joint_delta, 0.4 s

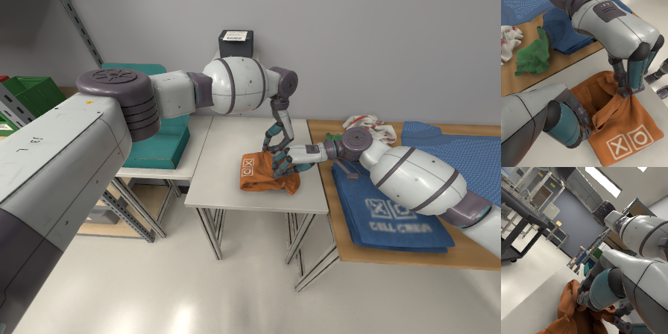R joints 67 53 -50 104 124 -52 -77, 639 -100 85, 10 54 -83, -6 84 54, 0, tips 21 47 154, 30 65 156, 5 60 155. L joints 114 9 -98 65 96 -81 -33, 773 -70 78, -9 56 -83, 4 83 56, 1, tips 22 -48 152, 30 -69 153, 6 -70 153. Torso joints 433. Base. Head 0 48. Camera 216 0 584, 67 0 -74, 0 -100 0

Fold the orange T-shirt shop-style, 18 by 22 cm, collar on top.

R477518522479543473452500t504533486i498477491m501492495 L494450495452489490501499t500493498i500505498m500502499 B500500500
